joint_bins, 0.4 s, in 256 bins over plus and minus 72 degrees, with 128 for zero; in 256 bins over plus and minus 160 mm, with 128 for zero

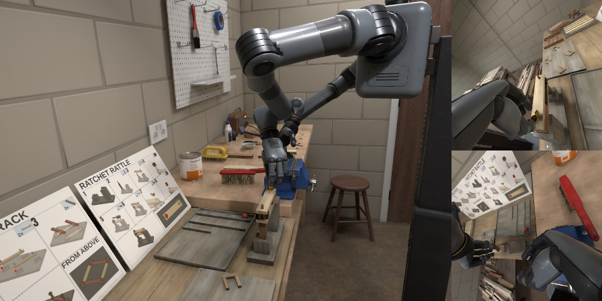R joints 36 54 -71 99 -73 39 -131, 365 30 209, -60 74 -29, 64 23 -73, 23, tips 17 27 123, 25 67 125, 6 67 124, -14 67 121. L joints 67 60 -102 123 84 -91 -146, 349 235 156, 1 2 -100, 70 -71 -1, 18, tips 16 -30 123, 25 -64 124, 6 -65 125, -13 -40 67. Torso joints 916. Base. Camera -35 1103 538, 52 -81 -28, -85 -53 -5

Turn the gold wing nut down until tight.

128 128 128 128 128 128 128 63 128 128 128 128 128 128 128 128 128 128 128 128 116 143 148 117 163 151 174 51 129 129 128 128 127 128 128 128 128 128 128 128 128 128 128 128
